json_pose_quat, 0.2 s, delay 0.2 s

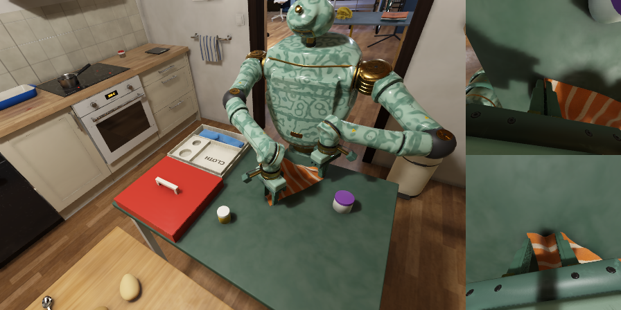R 549 57 14, 0 1 -100, -45 -89 -1, 40. L 359 182 24, -1 0 -100, 91 -41 0, 2. Base. Camera 1042 295 681, -61 -47 -64, -54 83 -10
{"right": {"position": [0.549, 0.057, 0.014], "rotation": [0.003, -0.972, 0.234, 0.001], "gripper": 0.040}, "left": {"position": [0.359, 0.182, 0.024], "rotation": [0.001, -0.840, -0.542, 0.003], "gripper": 0.002}, "base": [0.000, 0.000, 0.000]}

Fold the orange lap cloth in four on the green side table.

{"right": {"position": [0.547, 0.051, 0.010], "rotation": [0.006, -0.972, 0.234, 0.002], "gripper": 0.018}, "left": {"gripper": 0.003}}
